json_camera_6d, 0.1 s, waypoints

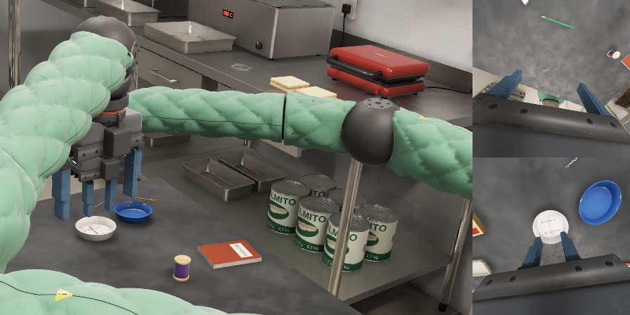R -271 98 1439, -11 92 36, 76 -16 63, 36. L -192 56 1011, -11 92 36, 64 -22 74, 110. Camera 709, 11 -92 -37
{"right": {"position": [-0.271, 0.098, 1.439], "rotation": [-0.643, -0.344, 0.684, 0.758, -0.161, 0.632], "gripper": 0.036}, "left": {"position": [-0.192, 0.056, 1.011], "rotation": [-0.763, -0.313, 0.566, 0.637, -0.216, 0.740], "gripper": 0.110}}

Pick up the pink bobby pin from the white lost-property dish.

{"right": {"position": [-0.273, 0.101, 1.440], "rotation": [-0.643, -0.344, 0.684, 0.758, -0.161, 0.632], "gripper": 0.008}, "left": {"position": [-0.193, 0.056, 1.012], "rotation": [-0.762, -0.314, 0.566, 0.638, -0.215, 0.740], "gripper": 0.110}}
